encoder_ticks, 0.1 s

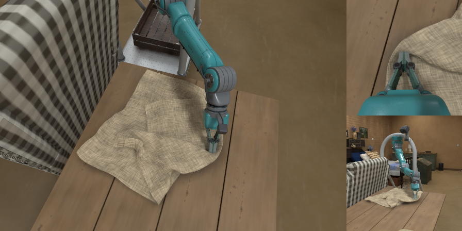R joints -37 54 41 -15 -58 -155, 1064 515 840, 61 18 -77, 28 -96 -1, 0. Camera 1294 415 1463, -44 -9 -89, -27 96 4
1625,2657,2519,1877,1386,280,0

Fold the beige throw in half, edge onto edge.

1618,2701,2428,1880,1448,288,0
